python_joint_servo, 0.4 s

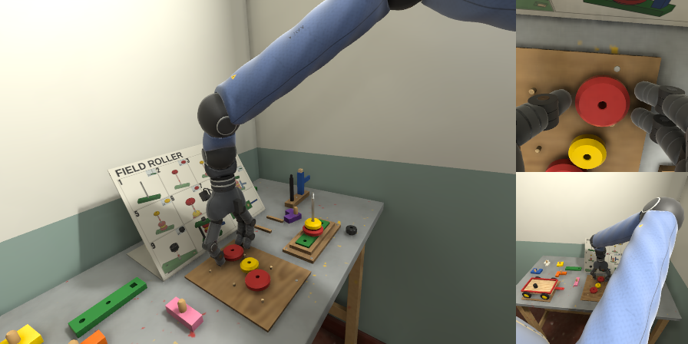R joints 117 -9 -123 94 -51 24 -117, 672 253 28, 0 0 -100, 65 -76 0, 64, tips 0 -44 176, 15 43 178, -15 43 178. Torso joints 570. Base. Camera 124 276 423, 93 -19 -32, -22 -97 -7
arm.servo_j([2.046, -0.166, -2.143, 1.635, -0.893, 0.423, -2.034])
arm.gripper.move(0.064)
arm.move_thumb(0.000, -0.044, 0.176)
arm.move_index(0.015, 0.043, 0.178)
arm.move_middle(-0.015, 0.043, 0.178)
torso.move(0.570)
base.move(0.000, 0.000, 0.000)

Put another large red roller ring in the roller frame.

arm.servo_j([2.040, -0.162, -2.144, 1.635, -0.888, 0.424, -2.035])
arm.gripper.move(0.040)
arm.move_thumb(0.000, -0.036, 0.177)
arm.move_index(0.015, 0.036, 0.178)
arm.move_middle(-0.015, 0.038, 0.178)
